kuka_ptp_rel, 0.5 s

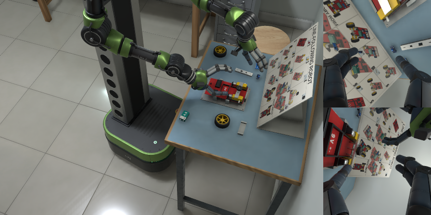R joints -21 -17 89 -5 -23 -21, 500 -31 925, 82 57 -7, -15 32 94, 98, tips 0 -66 143, 12 49 147, -12 49 147. L joints -17 8 86 -15 -102 -9, 567 123 918, 55 -2 -84, -73 47 -49, 83, tips 0 51 146, 12 -49 147, -12 -49 147. Torso joints 775. Base. Camera 864 -981 2059, -37 48 -80, 83 55 -5

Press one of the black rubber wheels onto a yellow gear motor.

R: PTP_REL {A1 -4.48, A2 -0.45, A3 2.04, A4 -2.86, A5 -2.35, A6 39.13}
R: GRIP(83.1)
R: SET_thumb({thumb_x 0.0, thumb_y 10.7, thumb_z 1.9})
L: PTP_REL {A1 -5.94, A2 -18.88, A3 16.85, A4 -16.24, A5 -1.68, A6 -17.93}
